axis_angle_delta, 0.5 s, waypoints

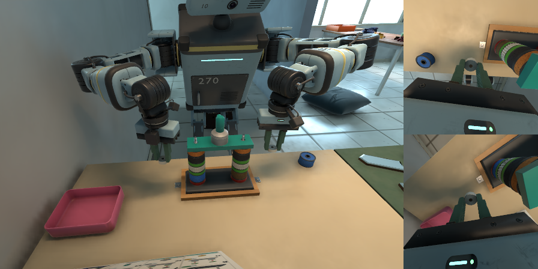R 539 -225 129, -1 -1 -100, 30 95 -1, 27. L 513 124 131, 2 1 -100, -14 -99 -1, 27. Base. Camera 996 -117 511, -83 3 -56, 5 100 -2

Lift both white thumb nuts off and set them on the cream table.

right position: 0.1 -0.7 -9.4; rotation: -0.01 -0.03 -1.00 19.8; gripper: 1.8
left position: -0.3 0.9 -9.5; rotation: 0.01 0.04 -1.00 13.0; gripper: 1.8
